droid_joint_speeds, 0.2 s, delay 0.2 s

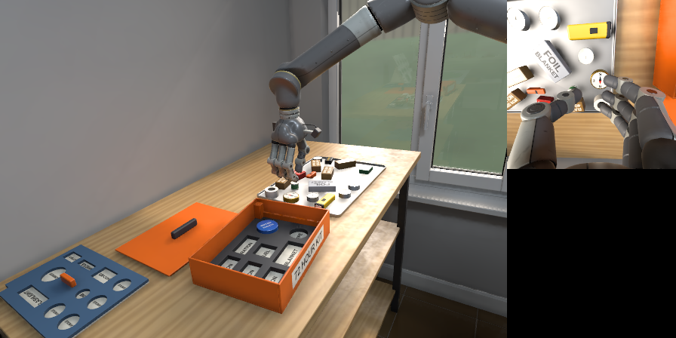R joints 17 59 30 70 -54 69 -81, 751 -20 103, 2 -7 -100, 15 99 -6, 35, tips 0 -29 175, 30 29 178, 0 29 177, -30 29 178. Torso joints 860. Base. Camera 260 825 484, 57 -74 -35, -81 -58 -9

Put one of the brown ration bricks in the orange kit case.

[0.15, 0.15, -0.14, -0.34, 0.14, 0.09, 0.19, 0.73, 0.000, 0.000, 0.000, 0.000, 0.000, 0.000, 0.000, 0.000, 0.000, 0.000, 0.000, 0.000, 0.000, 0.000, 0.000, 0.00]
